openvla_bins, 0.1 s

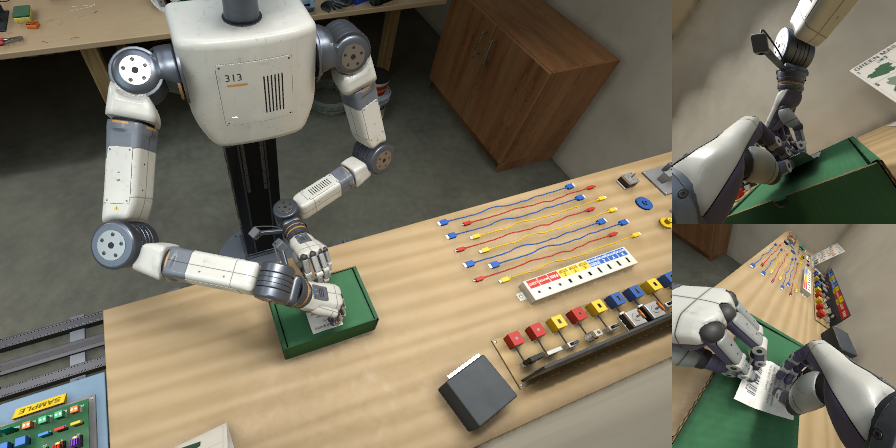R -31 204 965, -7 58 81, 98 -11 15, 12, tips 15 33 124, 21 60 125, 4 61 125, -13 61 121, -27 63 109. L -56 154 989, 28 96 -3, -35 13 93, 0, tips 15 -40 124, 21 -49 125, 4 -52 125, -13 -49 120, -27 -48 110. Base. Camera 1002, 7 -58 -81

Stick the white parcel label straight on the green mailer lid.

128 128 129 128 128 128 32 128 128 128 128 128 128 128 128 128 128 128 128 128 128 128 128 129 129 127 129 127 0 127 132 130 128 126 129 128 128 128 128 128 128 128 128 128 128 128 128
